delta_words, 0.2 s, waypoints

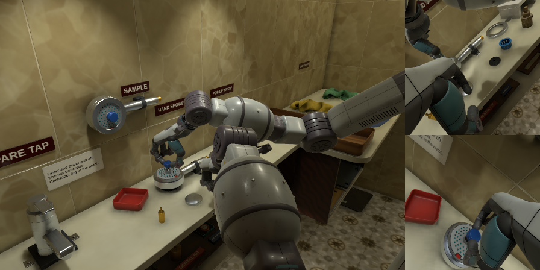R -129 465 823, 0 100 0, -85 -1 53, 12, tips 24 35 133, 26 79 135, 9 55 79. L 32 484 665, 0 100 -1, 48 -1 -88, 16, tips 24 -33 134, 25 -84 135, 9 -55 93. Camera 1348, -1 39 92, 100 2 0

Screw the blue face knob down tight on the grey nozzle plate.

R down 4 away 2 tipaway 0 close 12t500505498i501493498m500499500 L right 0 cw 1 open 1t500501500i500500500m500500499
